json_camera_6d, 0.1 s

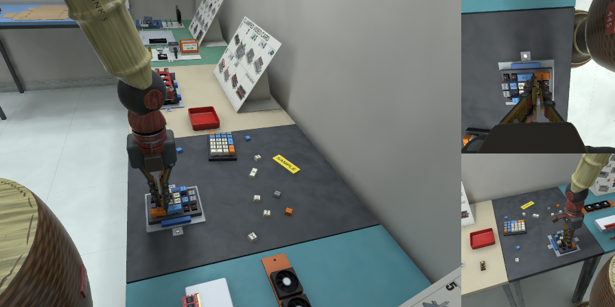R -166 108 650, -4 78 62, -96 13 -23, 3. Camera 552, 5 -78 -62
{"arm": {"position": [-0.166, 0.108, 0.650], "rotation": [0.266, 0.608, -0.748, -0.963, 0.133, -0.234], "gripper": 0.003}}

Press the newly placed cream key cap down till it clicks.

{"arm": {"position": [-0.167, 0.115, 0.656], "rotation": [0.265, 0.608, -0.748, -0.963, 0.131, -0.235], "gripper": 0.004}}
